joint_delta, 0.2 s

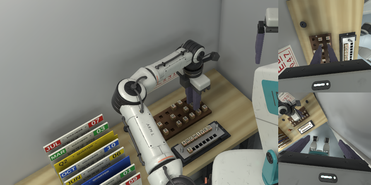R joints 145 0 -119 52 149 -107 46, 440 -32 1188, 0 0 -100, 0 -100 0, 128. L joints 106 33 -115 77 108 -78 -12, 550 220 840, -2 -1 -100, -77 -64 2, 26. Torso joints 269. Camera -490 201 2149, 63 13 -76, 10 -99 -9

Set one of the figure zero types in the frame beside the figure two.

R500500500499500500500500 L485477498456494510481500
